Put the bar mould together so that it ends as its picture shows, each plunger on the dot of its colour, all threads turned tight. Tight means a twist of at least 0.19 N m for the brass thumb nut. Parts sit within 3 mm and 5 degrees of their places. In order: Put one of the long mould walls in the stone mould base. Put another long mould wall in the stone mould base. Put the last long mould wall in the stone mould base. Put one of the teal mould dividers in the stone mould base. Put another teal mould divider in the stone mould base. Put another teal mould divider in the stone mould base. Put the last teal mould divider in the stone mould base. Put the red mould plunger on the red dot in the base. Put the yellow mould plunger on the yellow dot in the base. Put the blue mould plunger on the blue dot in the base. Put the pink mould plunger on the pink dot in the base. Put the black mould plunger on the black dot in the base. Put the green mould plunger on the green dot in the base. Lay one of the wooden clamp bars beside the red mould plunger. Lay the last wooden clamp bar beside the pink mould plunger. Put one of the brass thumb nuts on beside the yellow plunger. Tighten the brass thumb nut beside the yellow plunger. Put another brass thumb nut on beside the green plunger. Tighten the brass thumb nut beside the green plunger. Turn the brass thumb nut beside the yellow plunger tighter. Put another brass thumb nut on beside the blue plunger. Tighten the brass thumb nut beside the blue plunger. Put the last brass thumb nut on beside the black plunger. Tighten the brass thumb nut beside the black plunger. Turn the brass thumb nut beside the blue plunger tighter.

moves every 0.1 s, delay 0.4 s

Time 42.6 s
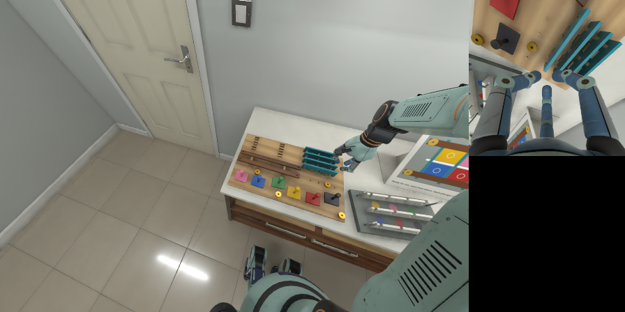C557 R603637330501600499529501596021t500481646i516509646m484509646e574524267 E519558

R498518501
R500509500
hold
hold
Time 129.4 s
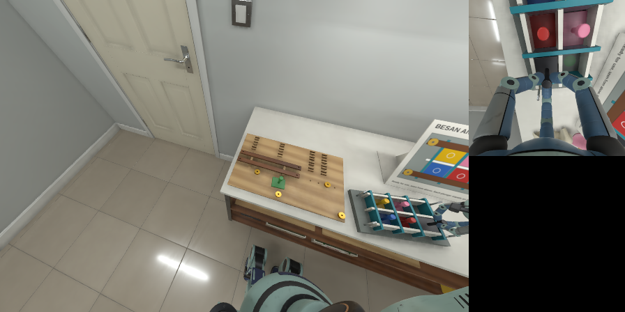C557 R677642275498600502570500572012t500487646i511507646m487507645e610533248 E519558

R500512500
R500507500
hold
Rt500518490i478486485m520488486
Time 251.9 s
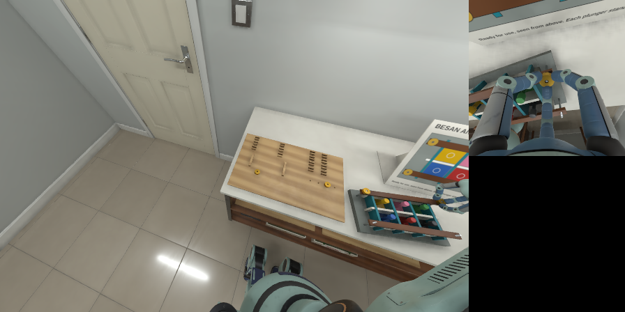C557 R697647294500600500551500414018t500483646i516508646m487509645e623558257 E519558

R501500500500519500500
R501499500500518499500
R501499500500511499500
hold
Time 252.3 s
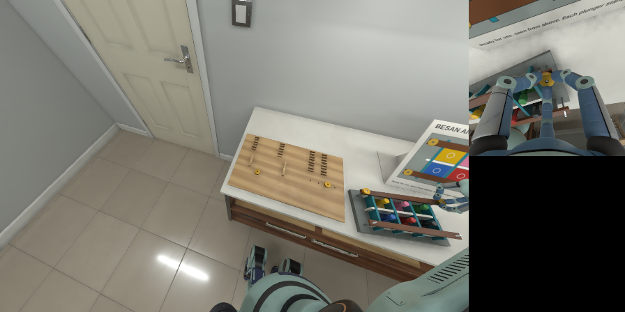C557 R697647294499600500540500409018t500483646i516508646m486509645e623558257 E519558

hold
R501499501500508500500i473488482m520478482
R501499500500516500500
R501499500501519500500
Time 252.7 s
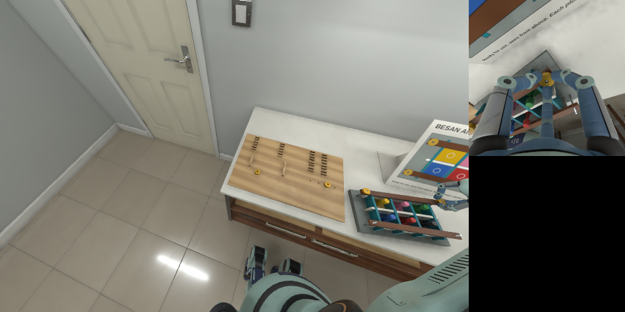C557 R697647294500600500525500403018t500483646i516507646m487509645e623558257 E519558

R501499500501518500500
R501499500500511500500
Ri472489483m519476482
hold
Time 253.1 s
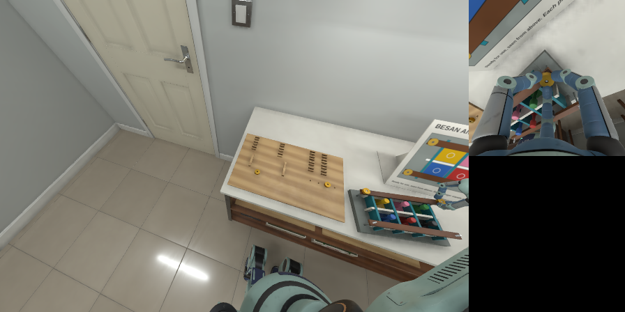C557 R697647294500600500507500400018t500483646i516507646m487509645e623558257 E519558

hold
Rt500513494i485494493m512489493
Rt500501500i500499500m501500500
Rt500498500i502501500m498501500
R501500500t500496500i503502500m496501500
Rt500494499i505504499m494502499
Rt500493500i505504500m493502500
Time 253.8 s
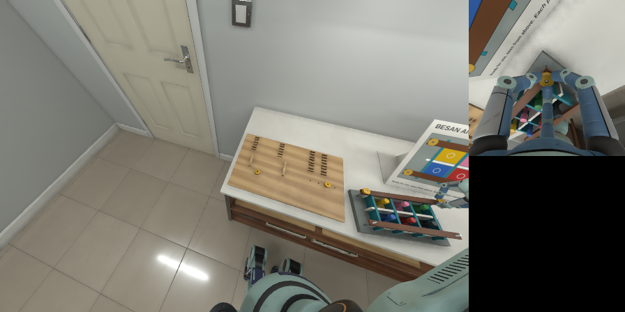C557 R697647294500600500498500400019t500482646i516507646m487510646e623558257 E519558

Rt500496500
Ri501502501m497500501
hold
Ri500501500
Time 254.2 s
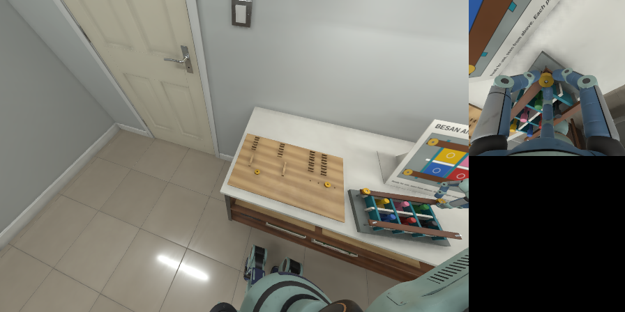C557 R697647294500600500497500400030t500477646i520510646m482512646e623558257 E519558

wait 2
R500500500500485500500t500502499i497498499m503498499
R500500500500473500500t500505498i492496497m507496497
R500500500500480500500t500501500i498499500m502499500
Rt500503500i496498499m504498499
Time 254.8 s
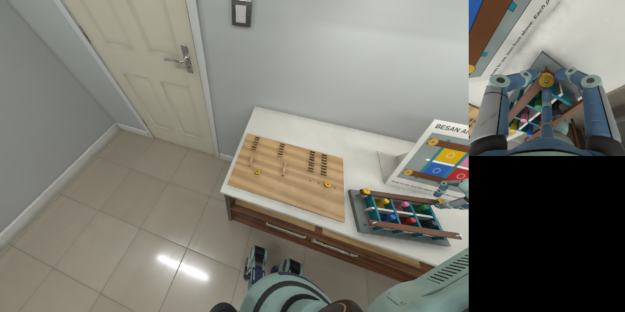C557 R697647294500600500497500400036t500474646i522513646m478513647e623558257 E519558

R500500500500499500500t500498502i504502502m497502502
Rt500498501m497502501
hold
hold
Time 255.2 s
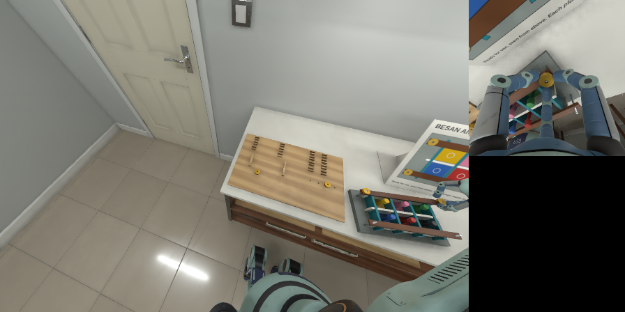C557 R697647294500600500524500403028t500477646i518510645m482511645e623558257 E519558

Rt500505500i495498500m504498500
hold
Rt500505500i495497500
Rt500505500i495497500m504497500
Rt500505500i495497500m504497500
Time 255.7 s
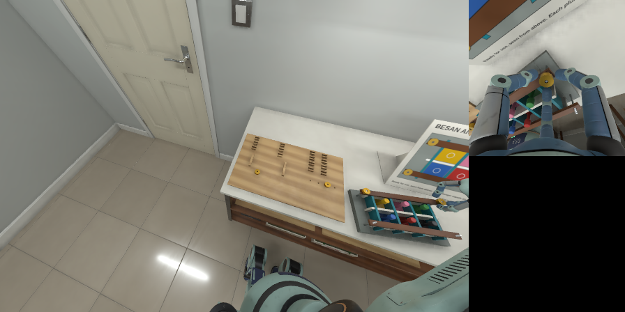C557 R697647294500600500524500403033t500475647i521512647m479512646e623558257 E519558

Rt500500499i500500499m504497500
Rt500509495i488493493m510494494
Rt500518491i478487486m520489487
Rm520489487
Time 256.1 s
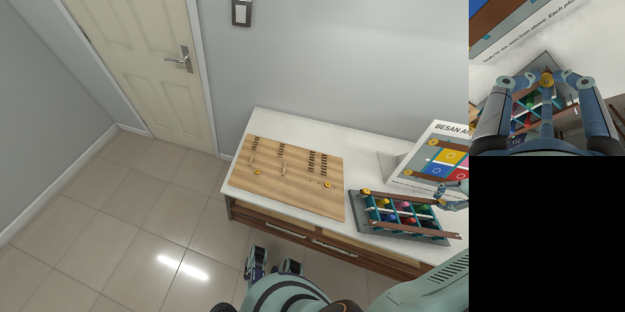C557 R697647294500600500524500403022t500481647i516510648m484510647e623558257 E519558

Rm519489488
R500499500500501500500i480486487
R500499500500511500500
R500500500500522500500
R500499500500527500500
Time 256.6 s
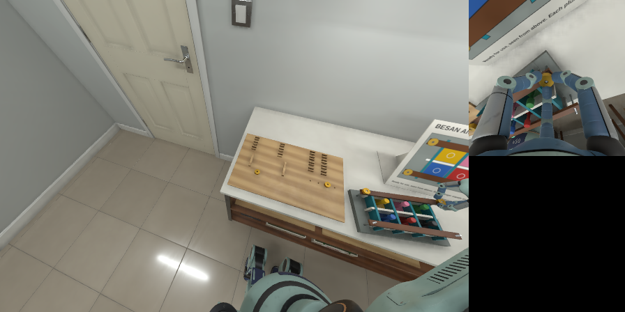C557 R697647294500600500523500403018t500482646i514510646m486509646e623558257 E519558

R500499500500526500500m516486489
R500499500500517500500t500519490i475489485m517483487
Rt500521488i472489482m519480484
Rt500524487i469489480m520478482
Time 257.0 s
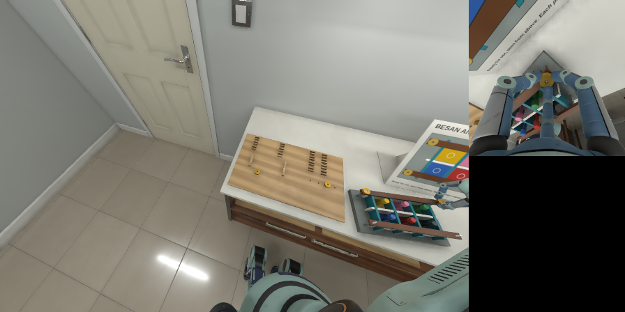C557 R697647294500600500497500400018t500482646i516507646m488511646e623558257 E519558

R501499500m519477482
Rt500523487i468489480
Ri468490480m519476482
hold
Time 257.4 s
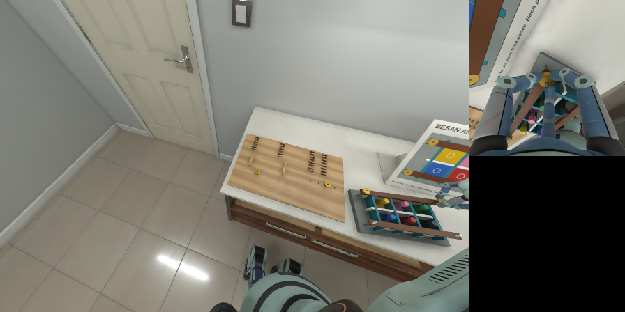C557 R697647294500600500483500401018t500483646i516505646m489512645e623558257 E519558

Rm518475482
hold
Rt501523487i468491480m518474482
hold
Rt501523487m517473482
hold
Rt501523487i468491480m517472481
hold
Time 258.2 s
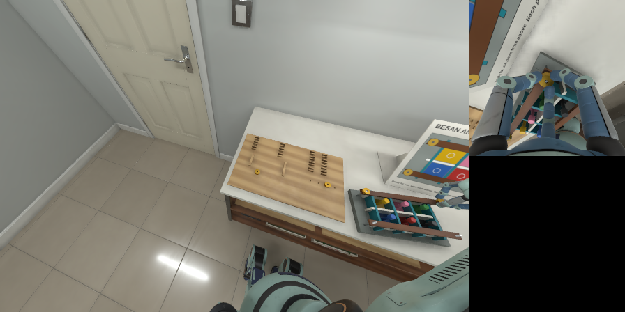C557 R697647294500600500483500401018t500482646i515506646m489512645e623558257 E519558

hold
hold
hold
Rt501524487i471490481m518472481
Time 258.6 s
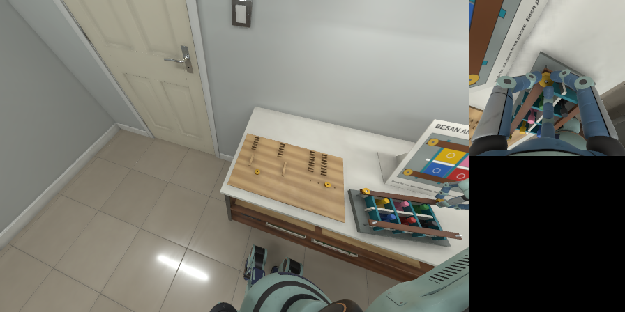C557 R697647294500600500483500401017t500482646i514508646m488511646e623558257 E519558

hold
hold
hold
Rt501522488i475489484m520476481
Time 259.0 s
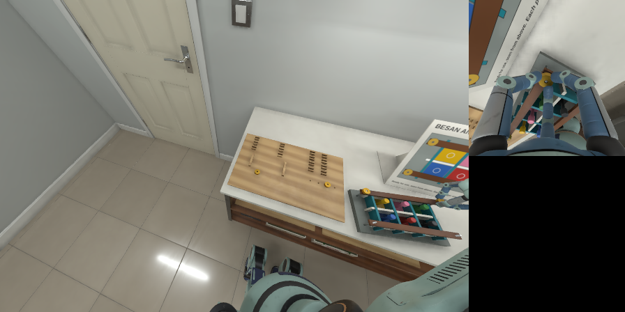C557 R697647294500600500483500401017t500482646i513508646m487510646e623558257 E519558

Rt500510495i488495494m510491494
Rt500499500i501500500m499500500
Rt500497500i502501500m498501500
Rt500496500i503502500m496501500
Rt500493500i507504500m493502500
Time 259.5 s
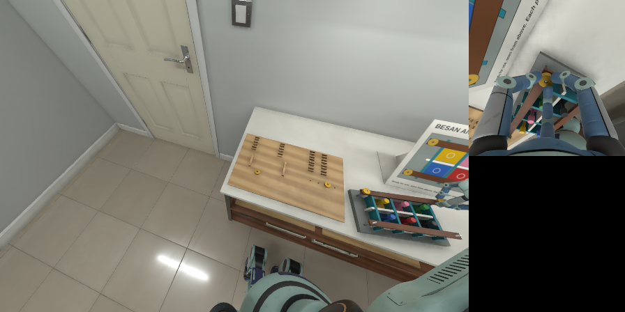C557 R697647294500600500483500401018t500482646i513509646m487510646e623558257 E519558

Rt500495500i507503500m492501500
hold
Rm498500500
hold
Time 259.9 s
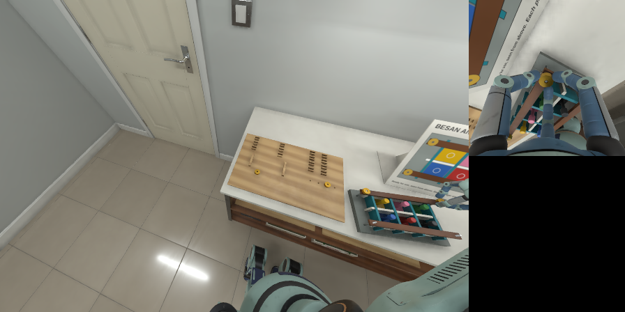C557 R697647294500600500482500402028t500476647i517511646m483513646e623558257 E519558

hold
R500500500500483500500t500501500i499499500m501499500
R500500500500469500500t500505498i494496498m505497498
R500500500500477500500t500502499i498498499m502499499
R500500500500492500500t500500501i501500501m499500501
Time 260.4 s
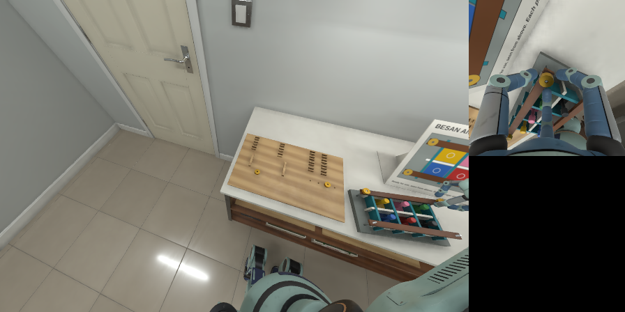C557 R697647294500600500482500402036t500474647i522513646m478513646e623558257 E519558

Rt500498501
hold
Ri501501500
hold
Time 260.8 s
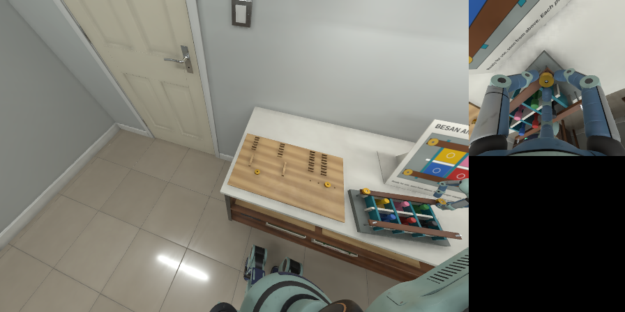C557 R697647294500600500512500401029t500477645i519511645m480511645e623558257 E519558

Rt500505500i495497500m505498500
Ri495497500
Rt500505500i495497500m505497500
Rt500505500i495497500m505497500
Rt500505500i495497500m505497500
Rt500501500i498499499m502499499
